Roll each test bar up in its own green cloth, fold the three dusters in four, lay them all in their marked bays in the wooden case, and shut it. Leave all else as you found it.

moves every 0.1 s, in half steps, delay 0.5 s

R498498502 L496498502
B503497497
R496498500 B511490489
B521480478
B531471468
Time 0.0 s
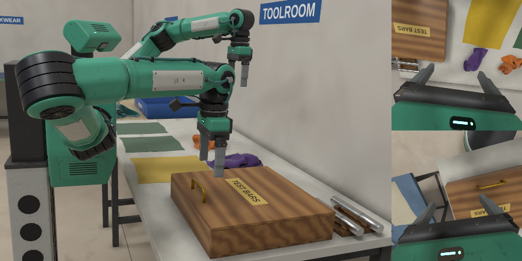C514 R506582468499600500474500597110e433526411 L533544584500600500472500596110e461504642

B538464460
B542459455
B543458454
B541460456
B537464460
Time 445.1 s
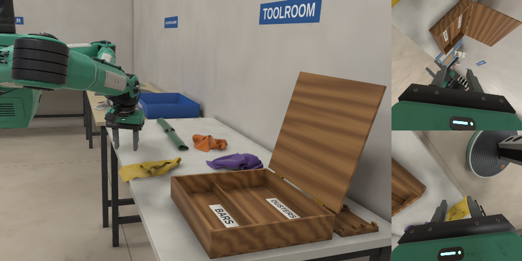C514 R441594540498597526400495508050e418519439 L440564591570537439555418514050e384526714

L449544555523482530500e494518503
L452536546520486526500e496514502
L455528540518490520500e496512500
L463520531514492517500e496512500
L474512522511494513500e500508500
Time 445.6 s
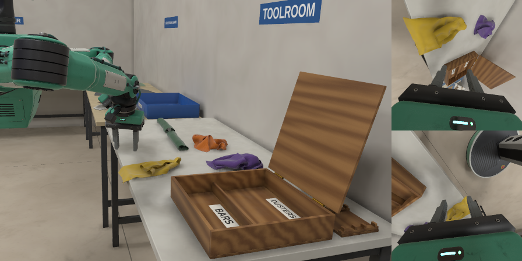C514 R441594540498597526400495508050e418519439 L433582611568569475574436523050e381534716

L483506514
L492502505
hold
L498498500500500500500
hold
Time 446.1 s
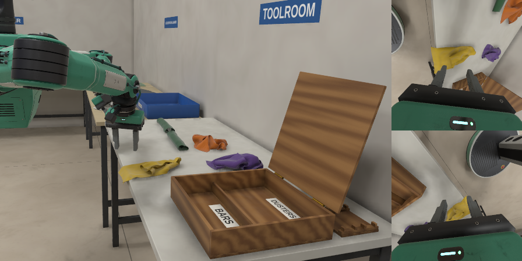C514 R441594540498597526400495508050e418519439 L422591622554584493583449522050e379538717

R496498502500500500503 L498500500
R494504519500496496500 L498508498502500498500
R492510541499492492500 L496518496502498496503
R491516559497488490500 L494526497501498494500
R488518571497486488500 L494532497501498494503
R487520579499484486500e570482582 L493536495501498492500
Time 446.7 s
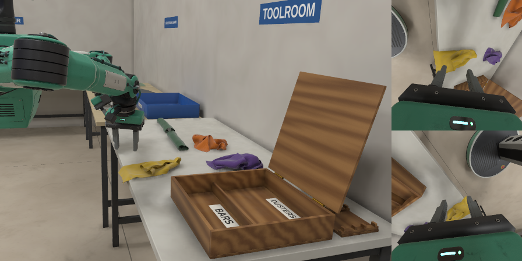C514 R441594540498597526400495508050e418519439 L421591623552585495584450522050e379539718

R486522586499482486504 L491538491501498492500
R486522586499482484500 L491540491503498492500
R487524581499482484500 L491540493503498490504
R489526575499482484500 L491540491503498490500
R490526567498480482503e542506591 L491538491503496490500
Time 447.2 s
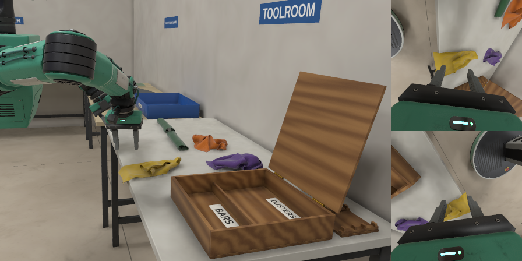C514 R439598553503597524400503499053e429517449 L421598622556583498581446522055e381544716

R491526551498480482500 L493536491503496488500
R493526537498482482500 L493534491503496488503
R496528522500488480500 L491532491505498488500e508530481
R495528512504496478504 L491528489505500486500
R490530505508500475500 L491526489505500484500
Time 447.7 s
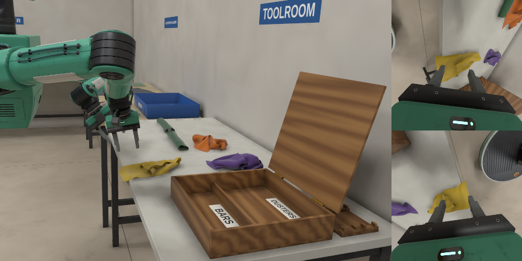C514 R436605575513596524403517482060e445516475 L419609620563578501576438522059e383554712

R484530503510500473500 L491526489505500484503
R480530502510500473500 L491526491506500481500
R476532500509500471503 L491524489506500479500
R474532500509500471500 L491524489508500479500
R472532501509500471500 L491522489508500479504
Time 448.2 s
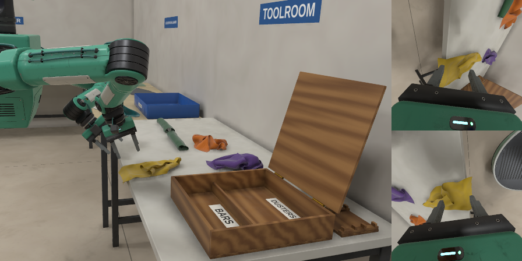C514 R435613583528592526411535472064e452521490 L417618617572569505567429521062e385564706

R474530498507500471500e497580528 L491520491506500477500e496538476
R476528498507500471503e489592515 L489518491506500477500e480548484
R480524498509500471500e480596502 L491516491506500479500e469554489
R482522498509498471500e476594496 L493516491506500481503e465550489
R486520497509500469500e471586493 L495514492506500481500e463546493
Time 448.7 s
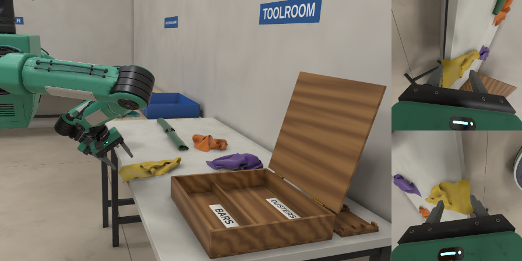C514 R430622583550580534423559476067e454538497 L415625614583555509553417516069e386575700

R488518497509500469504e469580493 L495514494506500481500e461544493
R490516497511500467500e467574491 L495514494506500481500e463542493
R490516497511500465500e465572489 L495514494506500479503e463540493
R490514497511500465500e463566489 L495512494506500479500e461536491
R490512497511500465503e463560489 L495512494506500479500e461534491
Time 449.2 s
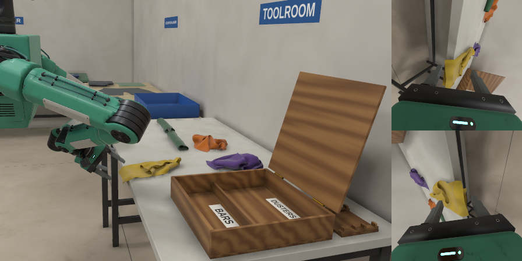C514 R424629583568561540441579481070e450562500 L413630612592537511536407511072e381588695

R492512499511500467500e463554487 L495512494506500481500e469530491
R492512499509500469500e463550485 L495510494504500482504e477524490
R492508497507500471500e465544485 L495508494505500484500e481520492
R490506497508498473503e464538483 L495508494505500486500e481518492
R492506499508498477500e471530487 L496506496503500488500e481516494
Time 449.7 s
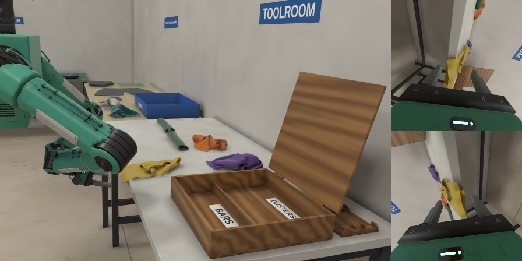C514 R422633582583533544468594490077e441582498 L412633610597519513518402506075e370599693

R494506499507500483500e477522492 L496504498503500492500e482512498
R496502498503500492500 L498502500502500496500
hold
hold
hold
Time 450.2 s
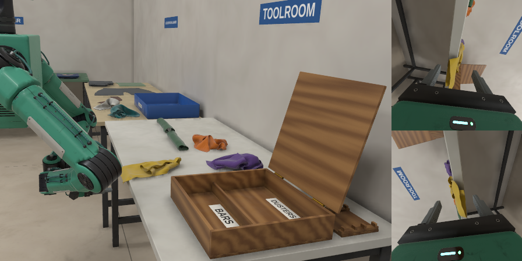C514 R420636581588506546494600498080e431595494 L412636609599503513503400501079e364606690

hold
hold
L498498498
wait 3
R508500503500500496500e497502494 L510498501502500498500e496502502
R521500508501500494496e493504489 L522498504502500496497e494502503
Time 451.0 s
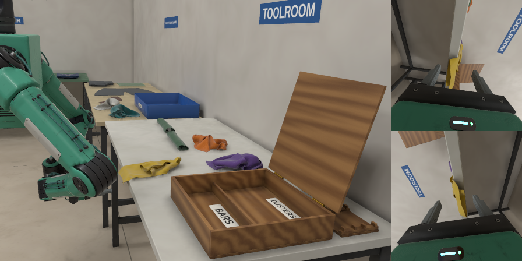C514 R420637581589500546500600500080e428598493 L411637609599500513500400500079e361607689

R529498513501500494500e491504485 L531500507501500494500
R533496515501500494500e488506483 L535498507501500492500
R533498515501500494500e484508481 L537498507503500492500
R531498513503500494496e485510485 L533498505503500494496
R523500510501500494500e491506493 L525498506502500496500
R515498507 L516498503500500496500
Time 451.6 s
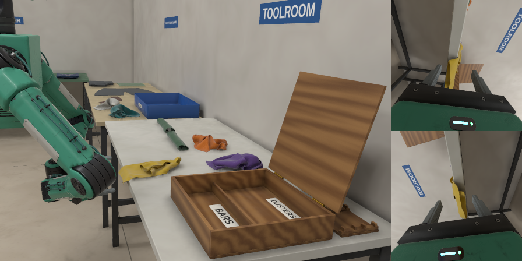C514 R423637583589497546502600501076e427598492 L415637609599498514498400499076e361608690

R506498503500500498500 L508498501
hold
R498498500
R498498500500500500491 L498498500500500500491
R498498500 L498498500
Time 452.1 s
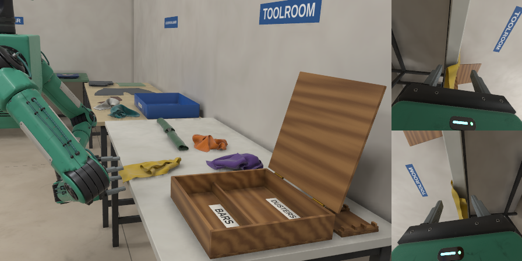C514 R431637586588492546508600502072e424601489 L423637611599492514493400497072e364606689

hold
hold
R498498500500500500491 L496498498500500500491
R496496500 L496496498
R496494498500500500490 L496496498500500500490
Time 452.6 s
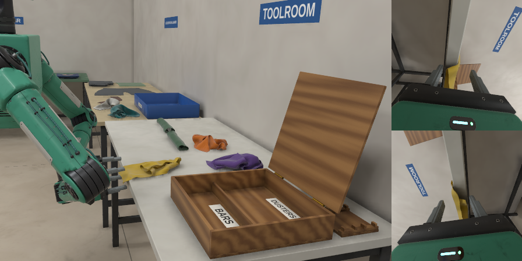C514 R432637587588492546508600502063e424600489 L424637611599492514492400498062e364606689

R496494498 L496494500
R496494498500500500493 L494494501500500500493
R494494499 L494494499
R494494499500500500493 L494496499500500502493
R492496499500500502500 L494494499
